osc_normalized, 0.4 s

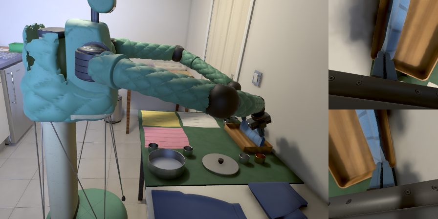R 972 -169 99, 45 14 -88, 89 0 46, 2. L 972 49 99, 46 -14 -88, -89 0 -46, 2. Base. Camera 226 -1238 646, 16 92 -36, 99 -14 9

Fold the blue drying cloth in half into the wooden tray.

[-0.130, -0.005, -0.122, 0.002, 0.060, 0.006, 1.00, -0.131, -0.005, -0.121, 0.001, 0.055, 0.000, 1.00, 0.000, 0.000, 0.000]
